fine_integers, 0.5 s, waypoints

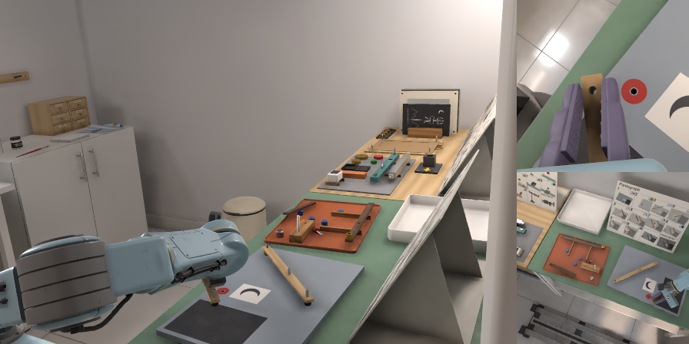R 343 403 69, -55 56 -62, 73 69 -2, 17. Base. Camera 889 -375 559, -45 85 -28, 89 45 -7
34284,40252,6865,-9063,-20839,-4174,1684,0,0,0

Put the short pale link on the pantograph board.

34877,40692,6334,-8955,-20858,-4182,984,3,8,-1
